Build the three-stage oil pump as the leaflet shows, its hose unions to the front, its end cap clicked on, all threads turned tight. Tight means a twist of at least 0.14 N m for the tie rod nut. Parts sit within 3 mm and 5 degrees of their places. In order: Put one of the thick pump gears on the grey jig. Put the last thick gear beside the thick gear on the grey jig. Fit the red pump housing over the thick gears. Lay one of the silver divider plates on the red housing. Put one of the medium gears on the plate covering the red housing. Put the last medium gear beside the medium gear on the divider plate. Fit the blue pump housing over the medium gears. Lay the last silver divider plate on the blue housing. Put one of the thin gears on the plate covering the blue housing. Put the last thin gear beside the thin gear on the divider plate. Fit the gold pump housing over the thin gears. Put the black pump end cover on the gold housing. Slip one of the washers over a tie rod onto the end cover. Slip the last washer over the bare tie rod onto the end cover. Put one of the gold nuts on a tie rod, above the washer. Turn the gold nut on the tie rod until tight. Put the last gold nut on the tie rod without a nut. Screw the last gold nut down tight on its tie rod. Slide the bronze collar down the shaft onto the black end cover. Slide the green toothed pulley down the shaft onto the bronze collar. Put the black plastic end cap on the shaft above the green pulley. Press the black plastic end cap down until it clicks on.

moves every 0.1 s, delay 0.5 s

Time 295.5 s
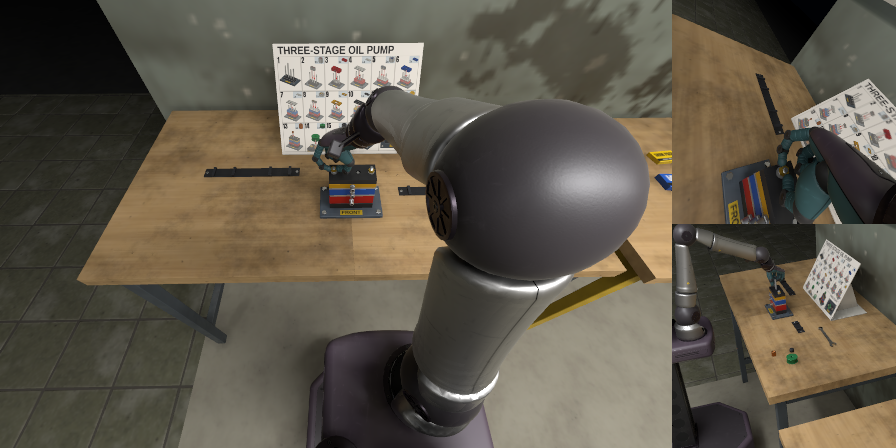C555 R502621373500600500428500569000t510537606i526555607m507545568r490542561l479540555e530532276

Rt506507495i497493495
Rt505508496
Ri499493496
Rt501499499i499501499
Rt501498499i499504499
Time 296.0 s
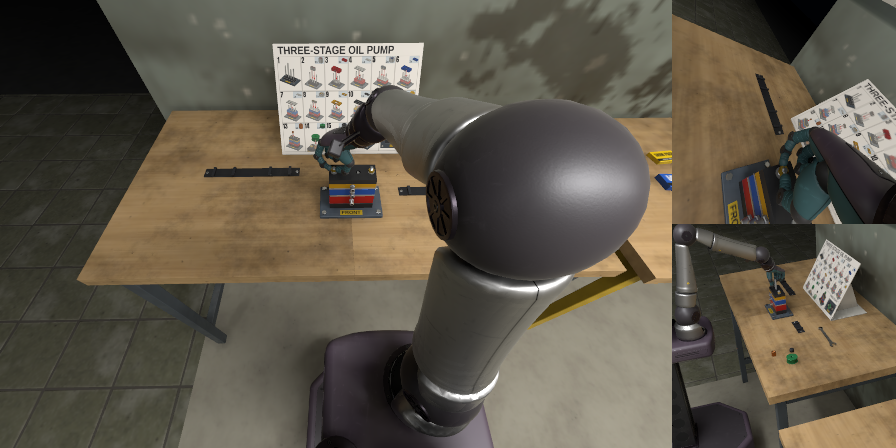C555 R502621373500600500428500569001t515535607i523557608m507545569r490542561l478540556e530532276

Rt500497499
Rt497498500i502503500
Rt493499500i506500500
Rt490501500i510498500
Rt491502500i509497500
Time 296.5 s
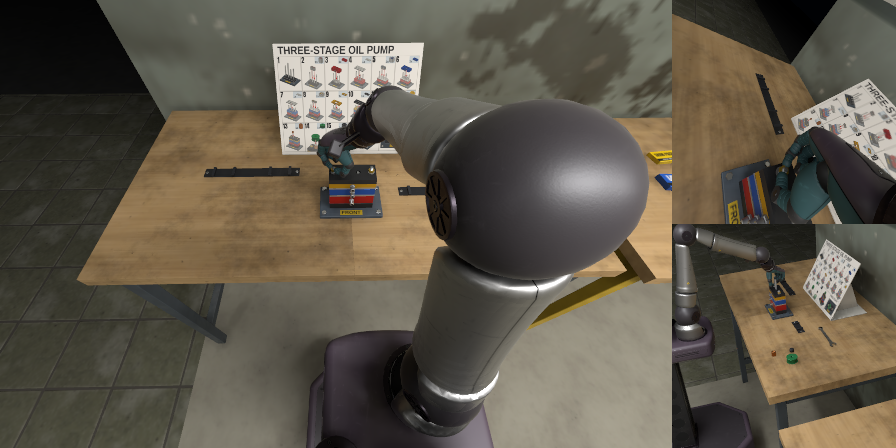C555 R503621373500600500428500569003t519534606i518559608m507545569r490542562l478540556e530532276

Rt496504500i504495499
Rt501507499i498493498
Rt505509498i494491497
Rt506507499i495492498
Rt506506498i496494498
